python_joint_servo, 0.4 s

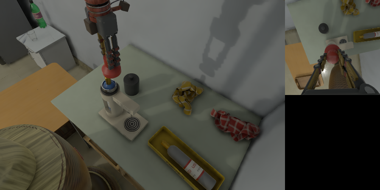R joints -11 -9 34 104 0 50 -163, 472 85 369, 2 0 -100, -9 -100 0, 40. Torso joints 297. Camera 219 -325 801, 42 40 -81, 71 -71 2
arm.servo_j([-0.190, -0.163, 0.594, 1.817, -0.007, 0.876, -2.852])
arm.gripper.move(0.040)
torso.move(0.297)

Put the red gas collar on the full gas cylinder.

arm.servo_j([-0.219, -0.190, 0.608, 1.858, -0.001, 0.855, -2.915])
arm.gripper.move(0.031)
